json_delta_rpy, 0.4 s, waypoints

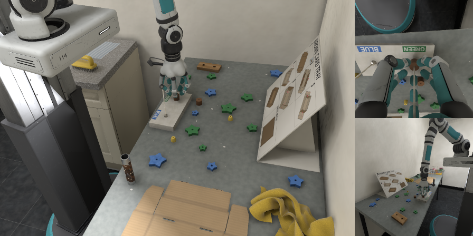R 292 326 866, 0 0 -100, 73 68 0, 33, tips 0 -25 147, 23 -7 147, 14 20 147, -14 20 147, -23 -7 146. Base. Camera 818 -552 1568, -40 66 -64, 88 46 -7

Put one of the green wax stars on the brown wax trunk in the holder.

{"arm": {"position": {"x": 7.0, "y": 1.8, "z": 108.7}, "rotation": {"roll": 0.2, "pitch": -0.2, "yaw": -1.0}, "grip": 0.34, "thumb": {"thumb_x": 0.0, "thumb_y": -10.2, "thumb_z": 0.0}, "index": {"index_x": 10.3, "index_y": -3.5, "index_z": -0.1}, "middle": {"middle_x": 6.7, "middle_y": 8.9, "middle_z": -0.1}, "ring": {"ring_x": -5.7, "ring_y": 9.1, "ring_z": -0.1}, "little": {"little_x": -10.3, "little_y": -3.5, "little_z": 0.5}}, "base": {"forward": 0.1, "left": 0.0, "turn_left": 0.0}}
